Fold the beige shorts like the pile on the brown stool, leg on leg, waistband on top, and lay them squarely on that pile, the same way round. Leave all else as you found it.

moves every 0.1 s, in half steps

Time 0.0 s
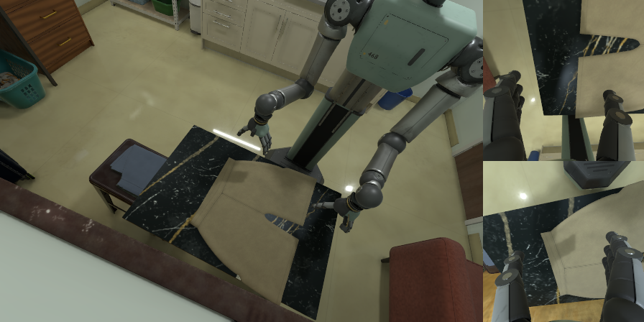C559 R549700393500600500586500449126t500425645i523574647m500574647r477574647e606670456 L632708312500600501414500550126t500576645i523426647m500426647r477426647e690664379

R502498501 L502498501
R494496506
R481494512500504500500
R469494516500506500500
R461492520500506500500
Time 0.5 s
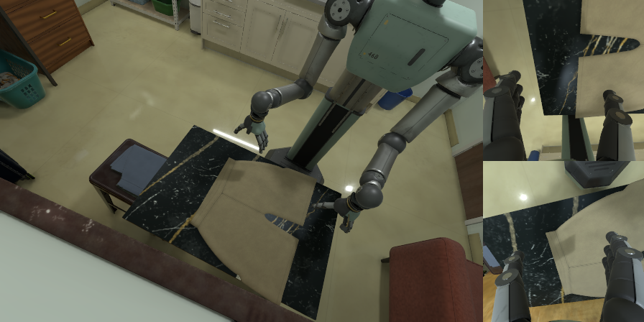C559 R544699395501600501585500447126t500425645i523574647m500574647r477574647e604669455 L632708312500600501414500550126t500576645i523426647m500426647r477426647e690663379

R455490524500506500500
R450490527499508502500
R445490529499510502500
R442488532500510500500
R439486533500510500500
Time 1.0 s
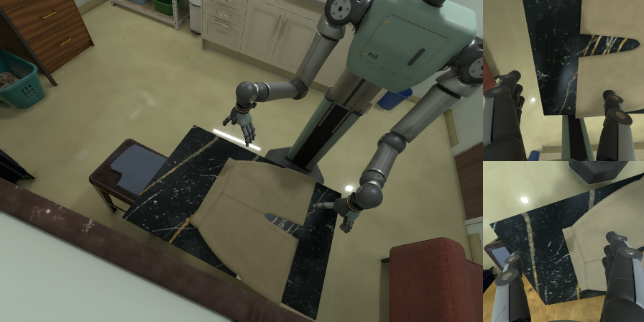C559 R528697403501600500580499440126t500425645i523574647m500574647r477574647e598668452 L632708312500600501414500550126t500576645i523426647m500426647r477426647e690663379

R435486534500510500500
R432486535499510502500
R432486535499512502500
R430486536502512501500
R430484536502510501500
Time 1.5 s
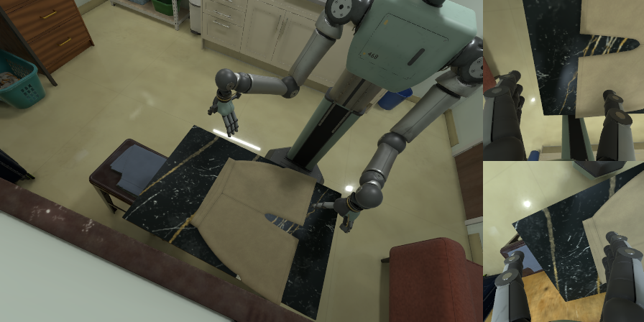C559 R509693412501600500573500432126t500425645i523574647m500574647r477574647e586666450 L632708312500600501414500550126t500576645i523426647m500426647r477426647e690663379

R427484537499512502500
R429486538499512502500
R431486537500510500500
R432486535499510502500
R437486533499510502500
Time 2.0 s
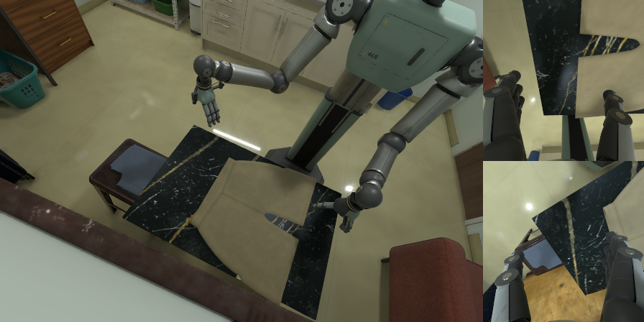C559 R491691421501600500566499425126t500425645i523574647m500574647r477574647e571660449 L632708312500600501414500550126t500576645i523426647m500426647r477426647e690664379

R440486531501510503500
R442486530501510503500
R447486530500510500500
R450488527500508500500
R455488524499508502500
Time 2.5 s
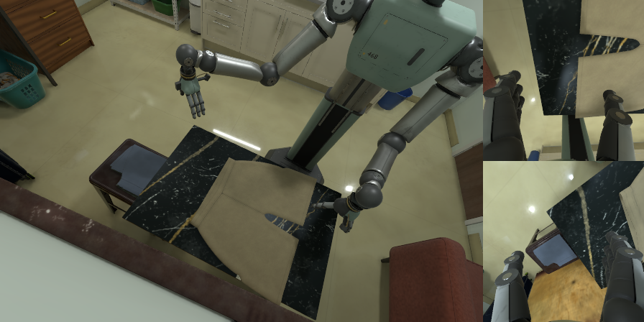C559 R473688430501600500559500419126t500425645i523574647m500574647r477574647e559652450 L632708312500600501414500550126t500576645i523426647m500426647r477426647e690664379

R463490521499506502500
R470492517499506502500
R481492512
hold
hold
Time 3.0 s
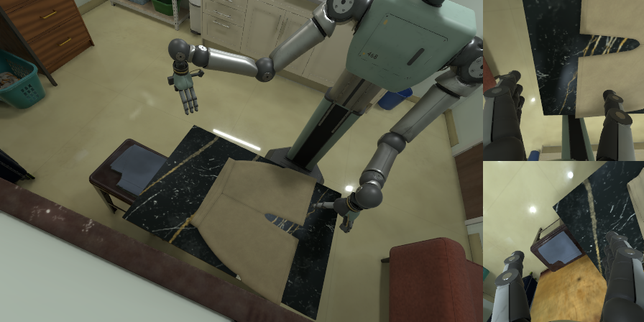C559 R467686433500600499556500417126t500425645i523574647m500574647r477574647e553648451 L632708312500600501414500550126t500576645i523426647m500426647r477426647e690664379

hold
hold
hold
R504496501
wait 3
B503496500
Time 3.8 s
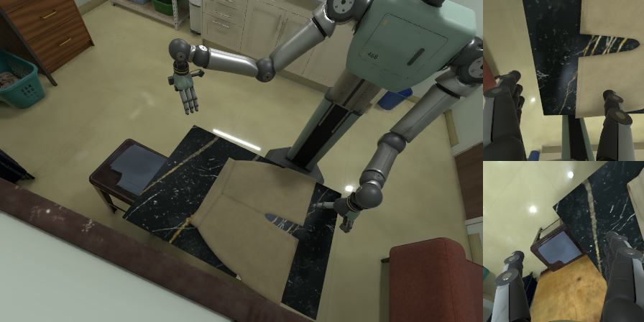C559 R467686433500600500556500417126t500425645i523574647m500574647r477574647e553648451 L632708312500600501414500550126t500576645i523426647m500426647r477426647e690664379

B510486500
R500500500 B518473500
R494506500501500498500 B525462500
B529456500
B530456500
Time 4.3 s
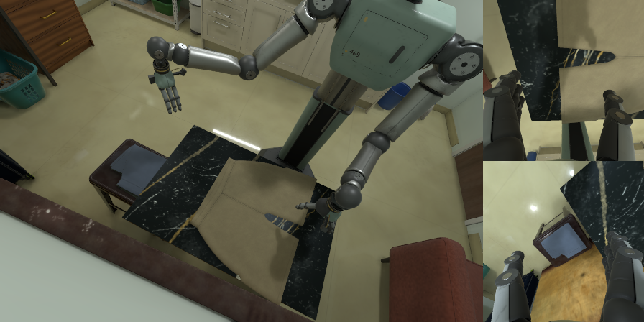C559 R449686431500600500556500417126t500425645i523574647m500574647r477574647e534648450 L613708311500600501414500550126t500576645i523426647m500426647r477426647e671663378

B526463500
B519472500
L515498501 B509487500
hold
hold
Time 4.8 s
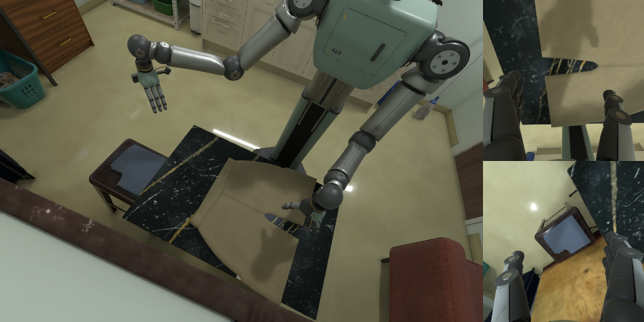C559 R434686430500600500556500417126t500425645i523574647m500574647r477574647e520649449 L598708310500600501414500550126t500576645i523426647m500426647r477426647e657664378

hold
hold
hold
hold
hold
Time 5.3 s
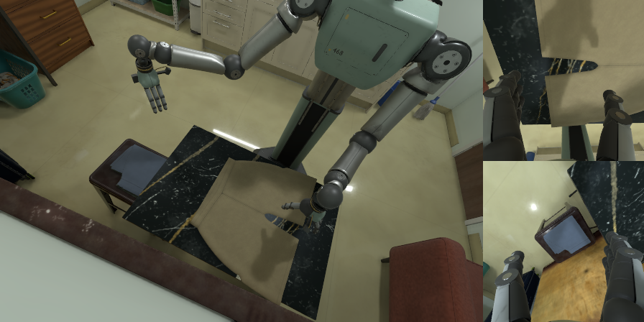C559 R433687430500600500556500417126t500425645i523574647m500574647r477574647e520648449 L598708310501600501414500551126t500576645i523426647m500426647r477426647e657663377

hold
hold
hold
Li500498499r500498499
Li500490495r500490495
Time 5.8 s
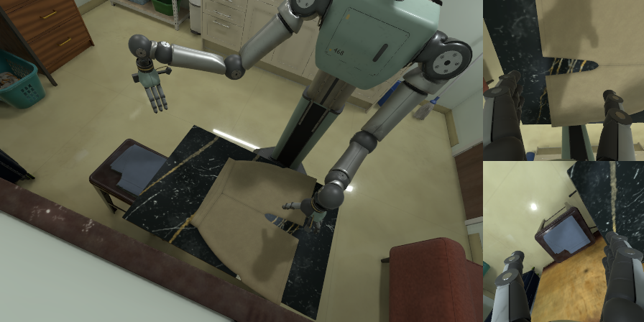C559 R434686430500600500556500417126t500425645i523574647m500574647r477574647e520648449 L598708310500600501414500550126t500576645i523425646m500426647r477425646e657664377

Li500486493r500486493
Li500480489r500480489
Li500485491r500485491
Li500487491r500487491
Li500491493r500491493
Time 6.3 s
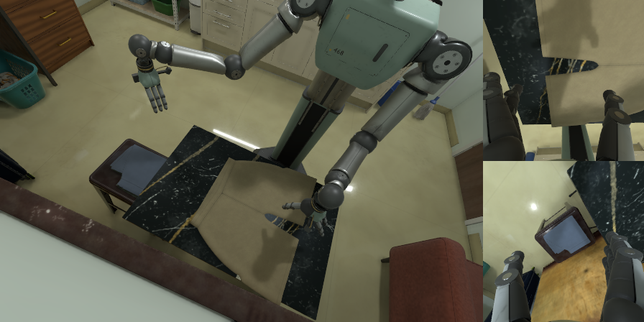C559 R434686430500600500556500417126t500425645i523574647m500574647r477574647e520648449 L598708310500600501414500550126t500576645i523403634m500426647r477403634e657664377

hold
hold
Ri500503499r500503499
Ri500511495r500511495
Ri500517491r500517491
Ri500521487r500521487
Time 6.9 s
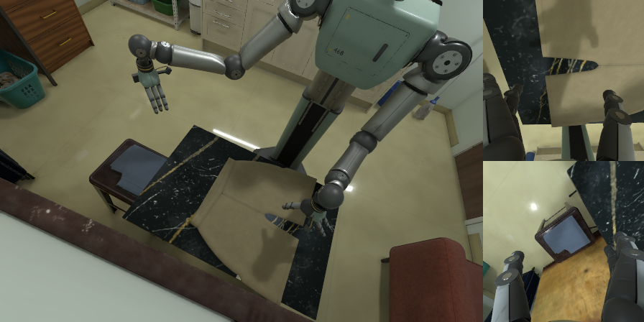C559 R434686430500600500556500417126t500425645i523586641m500574647r477586641e520648449 L598708310500600501414500550126t500576645i523398630m500426647r477398630e657664377

Ri500516489r500516489
Ri500511492r500511492
Ri500507495r500507495
Ri500505496r500505496
hold
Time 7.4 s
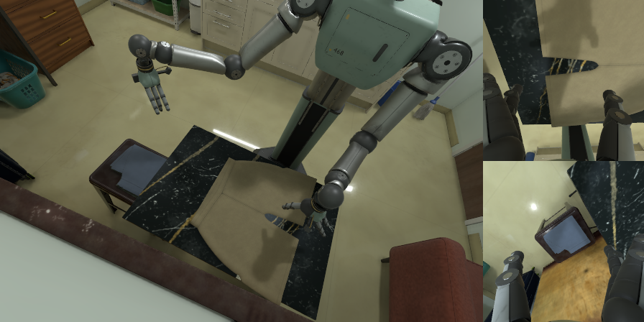C559 R434686430500600500556500417126t500424645i523602629m500574647r477602629e520648449 L598708310500600501414500550126t500576645i523398630m500426647r477398630e657664377

R508494490500506500500t500504500m500496500 L499494496t500496500m500504500
R516492474498516499500t500507500m500493500 L498490487497500501500t500493500m500508500
R524492464497522497500t500510500m500490500 L497486480t500490500m500510500
R525490460497526497500t500511500m500490500 L497484478497498503500t500490500m500510500
R524490458497526497500t500509500m500490500 L495484479497498503500t500491500m500510500
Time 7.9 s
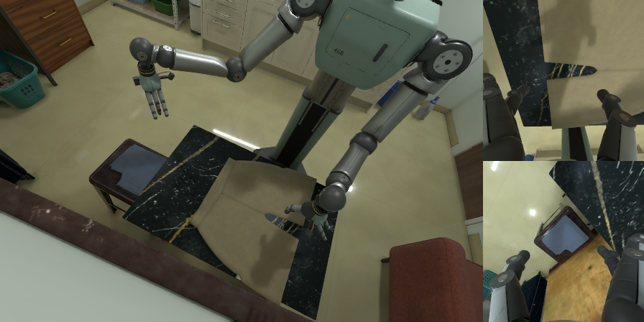C559 R438685422502600498540497408108t500436646i523600632m500561647r477600632e521649447 L597705306499600499413500550108t500564646i523398630m500438647r477398630e655662375

R526490456497528497500t500508499m500490499 L495482479495498502500t500492500m500510500
R529488455497530497500t500506499m500489499 L493482478t500494500m500511500
R530488453497528497500t500506500m500489500 L494482476495500502500t500494499m500511500
R528490453497530497500t500507500m500489500 L494480475t500494499m500511500
R528488451495532496500t500508500m500489500 L494480475497498503500t500493499m500511500
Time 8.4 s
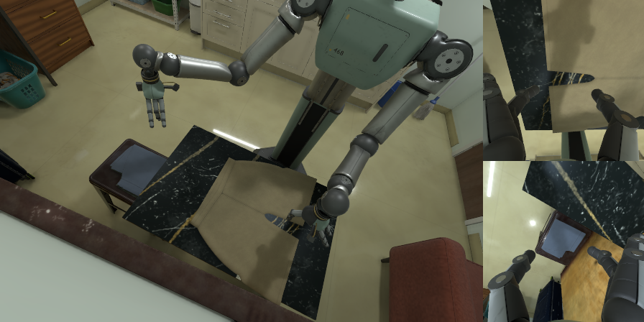C559 R445683410504600495515494401085t500444645i523600632m500547647r477600632e524650442 L595701299498600495413500549085t500556645i523398630m500453647r477398630e653660370

R529488449495532496500t500509500m500489500 L494480475495498502500t500492500m500512500
R532490448498532495500t500509500m500490500 L495480473495498502500t500491500m500511500
R532488448498532495500t500509500m500495500 L493480472495498502500t500491500m500505500
R532488448495532496500t500509500m500496500 L493478472495500502500t500491500m500504500
R533488444495534496500t500509499 L493478472495500502500t500491500
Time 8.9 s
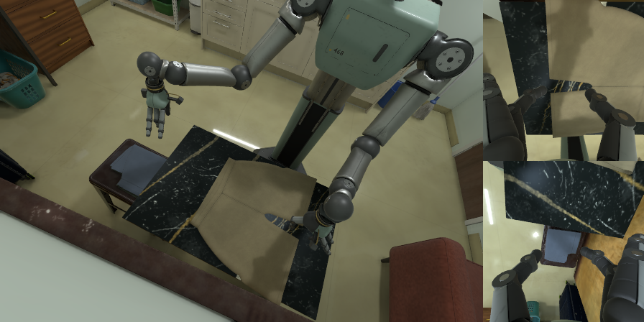C559 R453680394505599489481491402060t500457645i523600632m500535646r477600632e527650437 L592695291495599490412501548060t500544645i523398630m500466647r477398630e651657365

R533488444495536496500t500509499 L494478470495498502500t500491500
R533488444495536496500t500503499m500493499 L493480472495498502500t500497500m500507499
R535488445496536494500t500512498i500500499m500478495r500500499 L494478470494498504500t500488498i500502501m500521495r500502501
R533488444496536494500t500502500i500503497m500501500r500503497 L493478472t500498500i500499499m500499500r500499499
R534488442495536496500t500502501 L491476471495500502500t500496499m500499500
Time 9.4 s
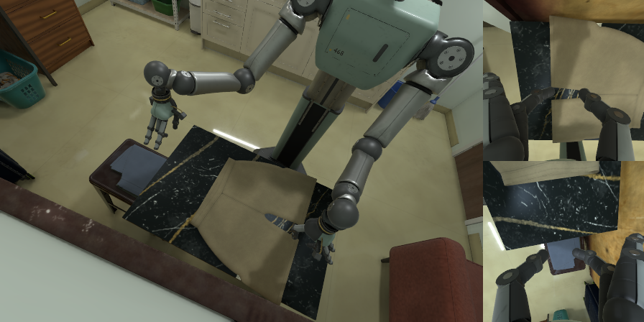C559 R462678378505599484448489415041t500466644i523598633m500525645r477598633e530650431 L589690282493599486412500547041t500534645i523401632m500475645r477401632e648653360

R536488441497536497500i500504496r500507494 L492478469495500502500t500501501i500497497m500489502r500497497
R536486443497536497500m500505501r500504496 L494478470494498504500i500496497r500496497
R534486442495536496500i500504496r500504496 L493476472494498504500
R534488442495536496500i500507494r500501499 L491476471495498502500
R533488444495536496500 L492478469495498502500i500499499r500499499
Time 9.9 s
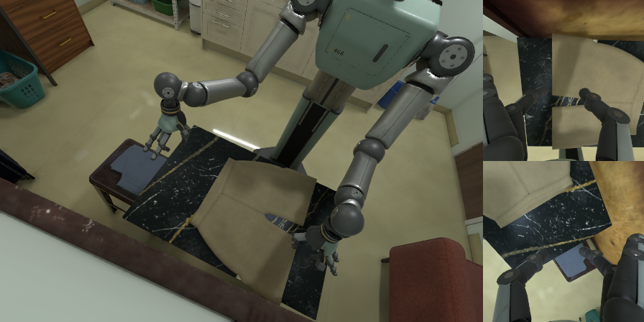C559 R470675363502598480424489436050t500466645i523599633m500533647r477602629e532649425 L586685274491598482411500546049t500535645i523398629m500468647r477398629e645648355

R533488444496536494500i500504496 L492478469495498502500m500499500
R536488443496536494500 L494478470495498502500
R535488445495534496500 L493478472495500502500
R535488445497534497500i500503497 L493478472494500504500
R532486446497534497500i500504496 L493478472494498504500
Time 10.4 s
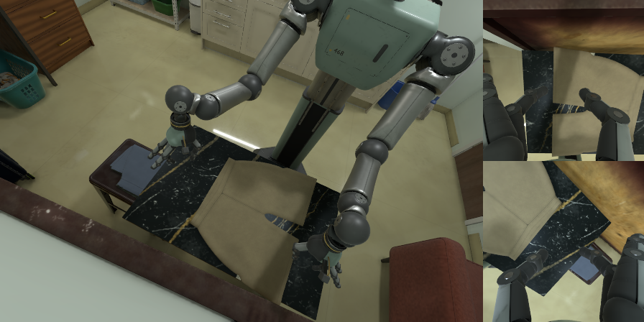C559 R479672345499597476406491468050t500466645i523599632m500533647r477603629e535646418 L583679265489597477410500545050t500535645i523397629m500467647r477397629e642643351

R532488446495536496500i500504496 L493478472495498502500
R532488448495534496500 L492478474495498502500
R531488449497532497500 L492478474
R528488451497532497500e511470457 L494480475495500502500
R530490451495530496500e514468456 L494480476495500502500
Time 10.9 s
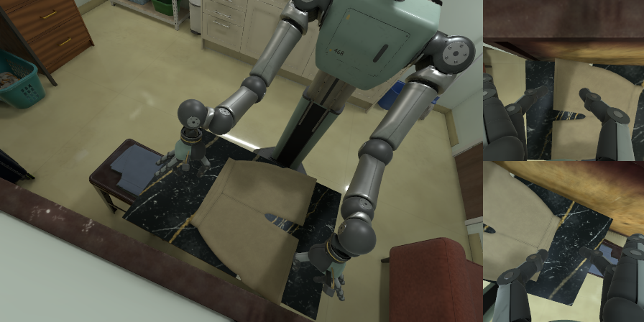C559 R486670332495596474400494497050t500466645i523599633m500533647r477603629e537641410 L581674258487596473410500544050t500535645i523397629m500467647r477397629e640637346

R530488451495530496500i500504496e520470456 L494480476495498502500
R530488453497530497500e522470457 L495480477495498502500
R527488454497528497500e524466456 L495480477
R526490458497526497500i500504496e528466457 L495484479497498503500
R525490460497526497500e530464458 L494482481
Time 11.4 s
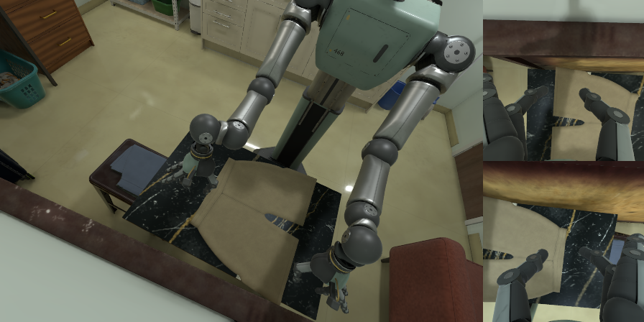C559 R494668317490596473404498527050t500466645i523598633m500533647r477603629e543633400 L579669250486594470409500542050t500535645i523397629m500467647r477397629e637631342

R526490463496526499500 L493484483495500502500
R526490465496524499500i500504496 L495484483
R520492475498518499500 L498488489497498501500
R507496492
Ri500504496 L501496503
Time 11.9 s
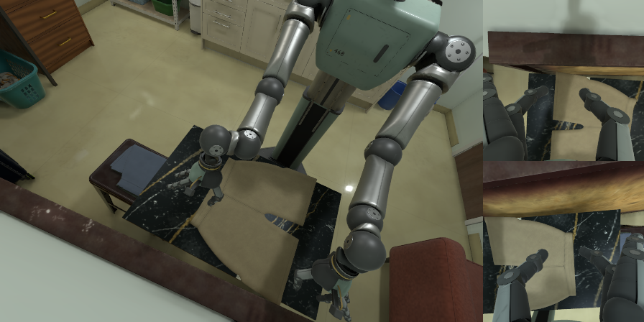C559 R498667309487596473409499542050t500466645i523598633m500533647r477603629e548626393 L577667246485593468409500541050t500535645i523397629m500467647r477397629e636626340

L501496504
hold
Ri500506494
hold
R499496508i500504496 L502498505
Ri500504496 L502496505
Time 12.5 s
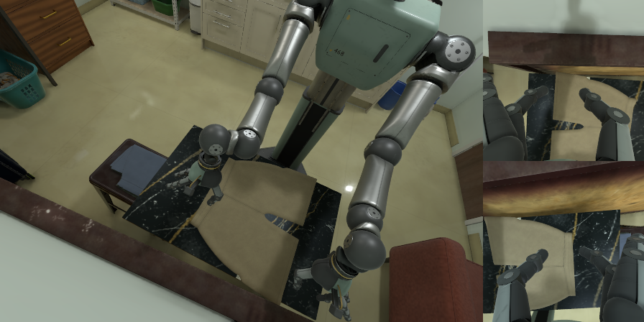C559 R498666310487595473409499542050t500466645i523599633m500533647r477603629e548627393 L577667246485593467409500541050t500535645i523397629m500467647r477397629e636627340

L502496505
R501498504i500504496
hold
L501498503500502500500
L501498503497510497500
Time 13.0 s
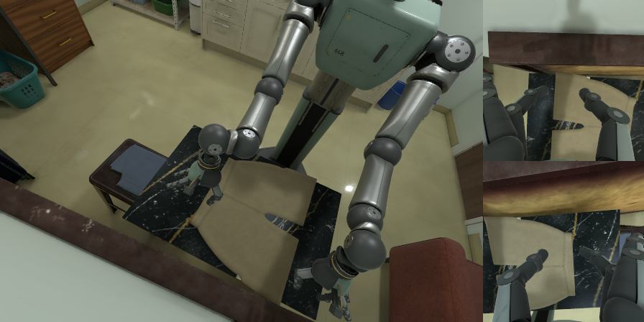C559 R497667310487595473409499542050t500466645i523598633m500533647r477603629e548627393 L577666247485593468410500543050t500535645i523397629m500467647r477397629e636627340

Ri500504496 L501498503496518494500
L503498503496522492500
L501498503495524492500
R501498504501500498500 L501500503495524492500
Ri500506494 L501500504497526490500
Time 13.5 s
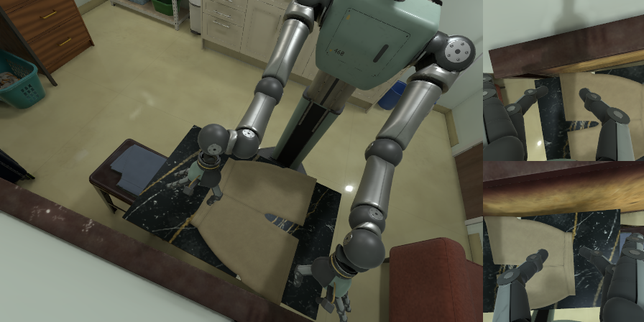C559 R497667310488596473409500542050t500466645i523598633m500533647r477603629e548627393 L577667246485593467420508559050t500535645i523397629m500467647r477397629e637627340

L501498503495528490500
R502498505i500504496 L501498503495528490500
R502500505i500504496 L503500503495528490500
L503498503495528490500
Ri500504496 L501500503495530490500
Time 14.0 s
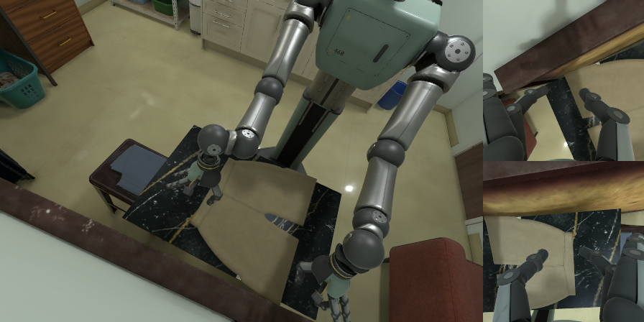C559 R497667310488596474409500542050t500466645i523598633m500533647r477603629e548627393 L577667246485593467440518578050t500535645i523397629m500467647r477397629e639627339

R501498503 L501500503495532490500
L501498503495530490500
L501498504495530490500
R502498505500502500500i500504496 L501498504494532487500
L501500503494534487500
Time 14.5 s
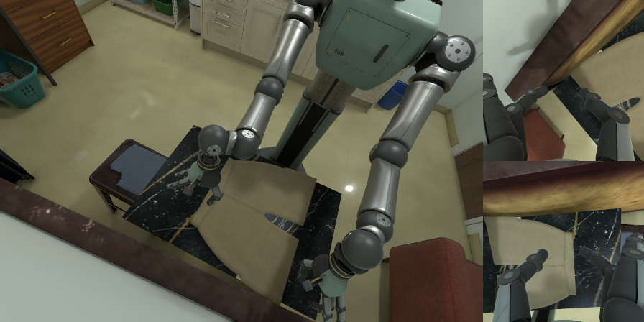C559 R497667310488596474409500542050t500466645i523598633m500533647r477603629e548626393 L577667246485593467468527591050t500535645i523397629m500467647r477397629e640626338

R501500504503500499500 L502498501495532490500
L501498503495532490500e504478484
R501498503i500504496 L501498503494534487500
L503500503494534487500
R502498505 L501500504495534490500
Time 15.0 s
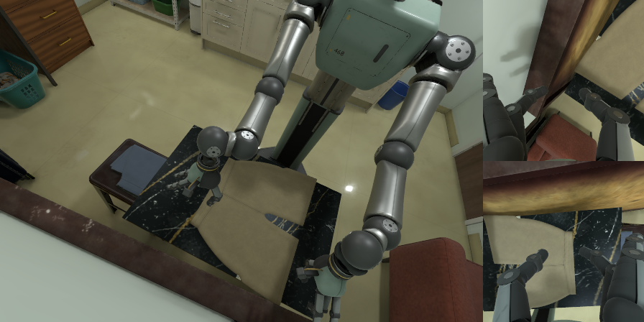C559 R497668310489596475409500542050t500466645i523598633m500533647r477603629e548626392 L577668246485593467501534594050t500535645i523397629m500467647r477397629e641623335

R501498504 L501498504496534488500
R501500504i500504496 L501498503494534487500
L501498503494536487500
L502500505496534488500
R501498504 L501498504494534487500
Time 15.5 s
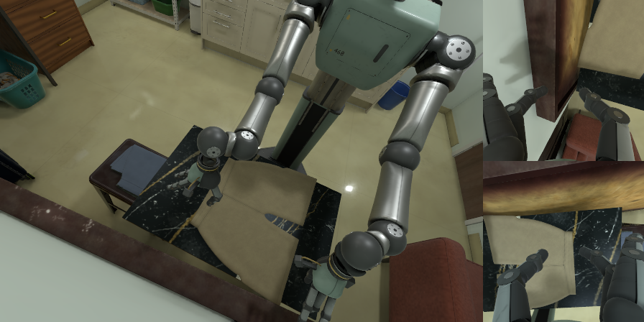C559 R497668310488596475409500542050t500466645i523597634m500533647r477603629e548626392 L577668246485593467539536585050t500535645i523397629m500467647r477397629e642620333

R501500504501500498500 L501500503493534489500
Ri500504496 L503500503496536488500
L502500505496534488500
R502498505502500501500 L501498504493534489500
R502500505 L501498504494534487500
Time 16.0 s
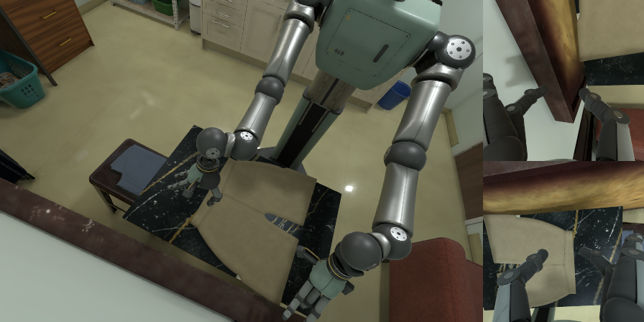C559 R497669310489596476409500542050t500466645i523597634m500533647r477603629e548625392 L577669246485593467566535567050t500535645i523397629m500467647r477397629e643617331

R501500504i500504497 L501498504494534487500
L501498503494534487500
L503498503496534488500
R501498504i500504496 L502498505496534488500
L501498504495532490500
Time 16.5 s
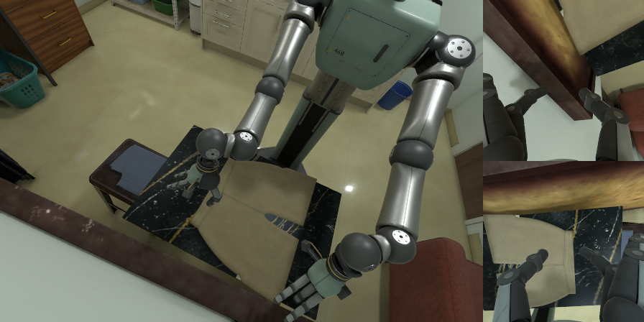C559 R497669310489596476409500542050t500466645i523600632m500533647r477603629e548625392 L577669246485593467587528540050t500535645i523397629m500467647r477397629e643613329

R503500503501500498500i500504497 L501498504495532490500
Ri500502498 L502500505495530490500
R501498504i500504497 L502500505493530489500
Ri500502498 L501498504493530489500
R501498504i500501499 L502498505495530490500
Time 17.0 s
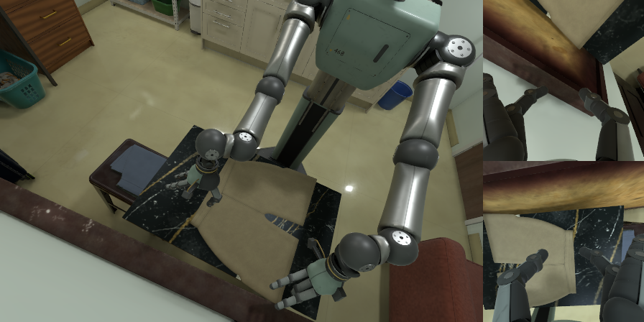C559 R497670310490597476409501542050t500466645i523603629m500533647r477603629e548625392 L576670245485593466598520510050t500535645i523397629m500467647r477397629e643610328

R501500504 L502498505495530490500
R501500504502500501500i500502498 L502498505495528490500
L502498505495528490500
L502498505495528490500
L502498505497526490500
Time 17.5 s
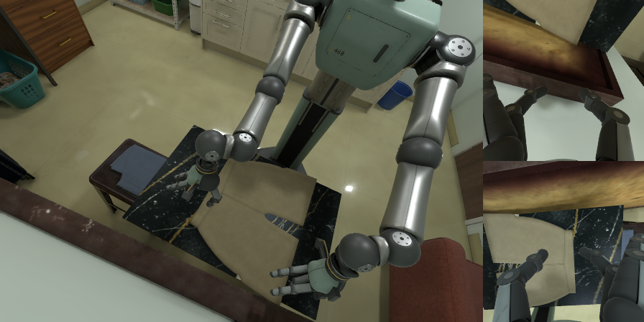C559 R497670310490597477409500542050t500466645i523601631m500533647r477603629e548624391 L576670245485593467597509480050t500535645i523397629m500467647r477397629e643607327

R502498505 L502498505497524490500
L500498506495524492500
L500498506496524492500
R501498504 L504498506496522492500
L502498505498514495500
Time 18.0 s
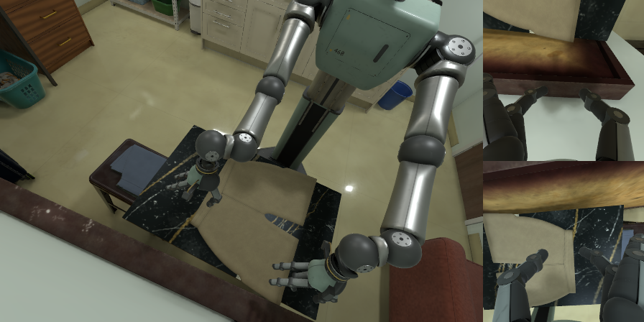C559 R497670310490597477409500542050t500466645i523601631m500533647r477603629e548624391 L576670245485593467591500459050t500535645i523397629m500467647r477397629e642604327

hold
hold
L504496508
hold
hold
hold
